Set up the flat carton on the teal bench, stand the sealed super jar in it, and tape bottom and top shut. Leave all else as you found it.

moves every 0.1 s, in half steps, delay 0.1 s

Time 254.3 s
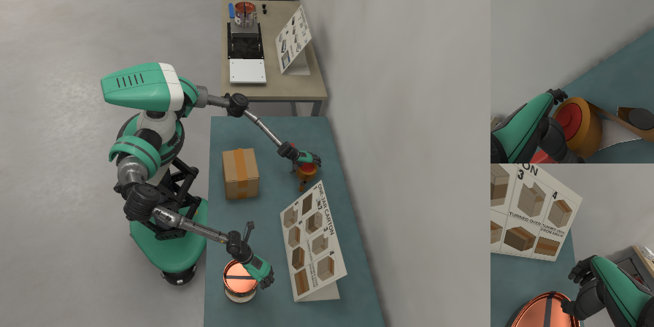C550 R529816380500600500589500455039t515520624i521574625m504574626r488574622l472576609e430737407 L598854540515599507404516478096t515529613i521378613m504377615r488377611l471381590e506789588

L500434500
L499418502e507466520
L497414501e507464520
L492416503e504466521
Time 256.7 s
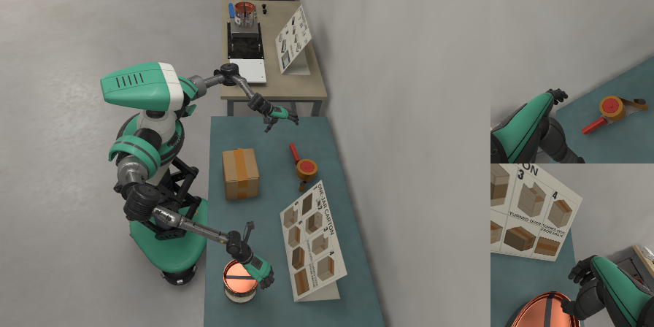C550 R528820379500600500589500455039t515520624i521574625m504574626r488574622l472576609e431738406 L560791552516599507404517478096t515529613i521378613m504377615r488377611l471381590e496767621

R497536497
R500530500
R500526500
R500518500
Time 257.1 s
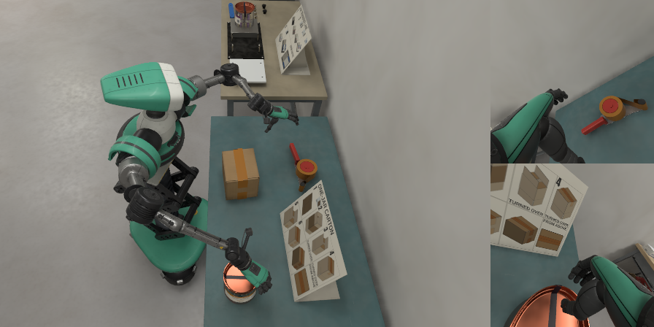C550 R528828378500600500589500455039t515520624i521574625m504574626r488574622l472576609e433741406 L560791552516599507404517478096t515529613i521378613m504377615r488377611l471381590e496767621

hold
hold
hold
Rt500503500i500498500m500497500r500496500l500497500
Rt500505500i500496500m500495500r500494500l500495500
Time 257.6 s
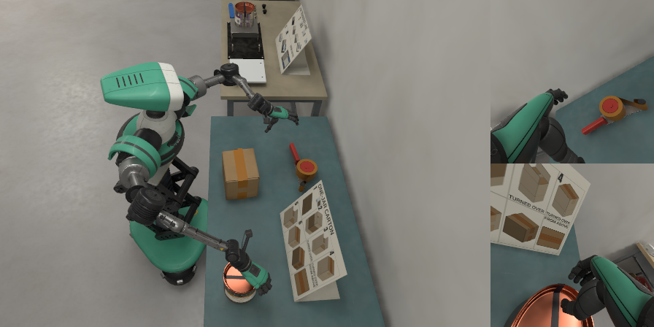C550 R528829378500600500589500455039t515520624i521573625m504574626r488574622l472576609e433741406 L560791552516599507404517478096t515529613i521378613m504377615r488377611l471381590e496767621

Rm500495500r500494500l500495500
Rt500504500i500496500m500494500r500494500l501495500
Rt500504500i500496500m500495500r500494500l501495500
Rt500504500i500496500m500494500r500494500l500495500
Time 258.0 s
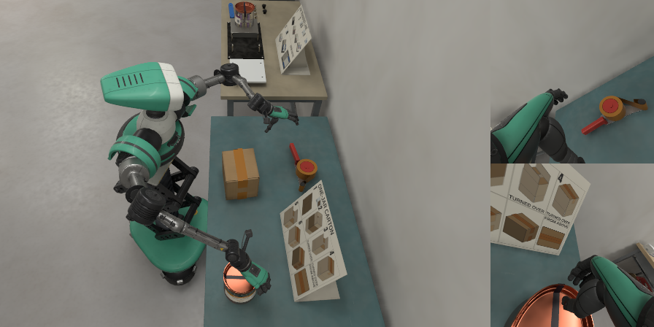C550 R528829378500600500589500455028t515525624i521569625m504567626r488566622l472569609e433741406 L560791552516599507404517478096t515529613i521378613m504377615r488377611l471381590e496767621

Rt500504500i500496500m500494500r500494500l500495500
Rt500504500i500496500m500494500r500494499l500495500
Rt500504500i500496500m500494500r500494499l500495500
Rt500504500i500496500m500494499r500494500l500495500
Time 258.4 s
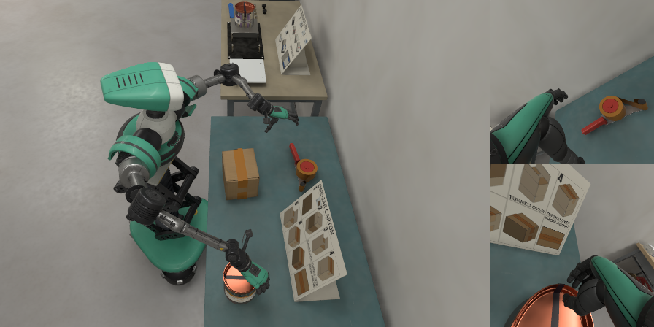C550 R528829378500600500589500455017t515530624i521564625m504560626r488559622l472563609e433741406 L560791552516599507404517478096t515529613i521378613m504377615r488377611l471381590e496767621

Rt500505500i500496500m500494499l500495500
Rt500505500i500496500m500495500r500495500l500495500
Rt500505500i500496500m499500500l500494500
Rt500505500i500496500m500501500
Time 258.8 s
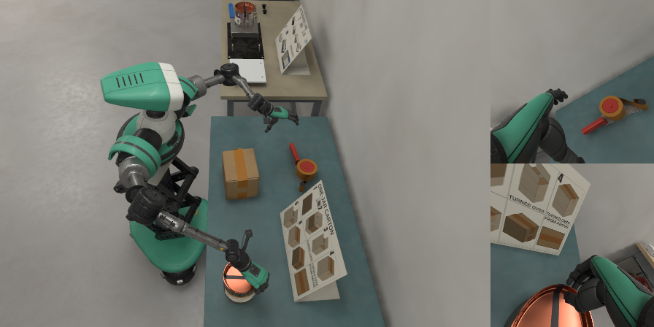C550 R528829378500600500589500455006t515535625i521559625m504554626r487552622l472557609e433741406 L560791552516599507404517478096t515529613i521378613m504377615r488377611l471381590e496767621

Rt500500499i500496500
Rt500499500i500495500
Ri500495500
Rt500506498i500498499m500498499
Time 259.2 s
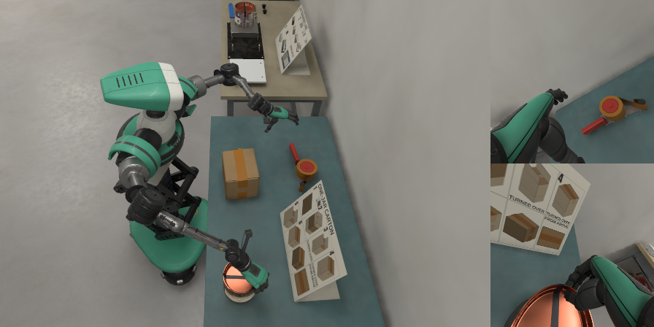C550 R528829378500600500589500455004t515535625i521554625m504555626r487552622l472553609e433741406 L560791552516599507404517478096t515529613i521378613m504377615r488377611l471381590e496767621

Rt501517494i499494497m500495498r500498499l500498500
R497496501t503526489i499489494m500493497r501496498
R499480502t504528487i499486493m500492496
R500464500t504529486i499484492m500491495r501495498
